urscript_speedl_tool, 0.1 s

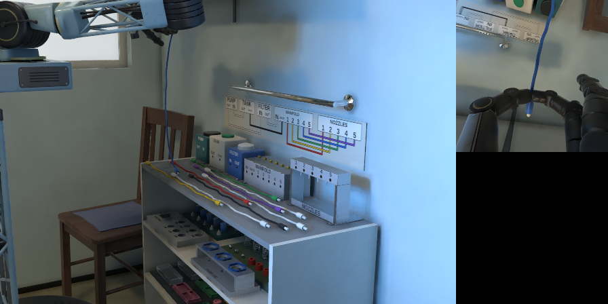R -200 -21 2022, 76 46 46, -57 12 81, 0, tips 0 -11 157, 30 95 177, 0 6 159, -30 94 176. Camera 491, 0 21 98, 100 0 0

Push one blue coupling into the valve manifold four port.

speedl(in_tool([0.000, 0.000, 0.000, 0.00, 0.00, 0.00]), a=5)
rq_move(255)
set_thumb([0.000, 0.000, 0.000])
set_index([0.000, 0.000, 0.000])
set_middle([0.000, -0.010, -0.010])
set_ring([0.000, 0.000, 0.000])
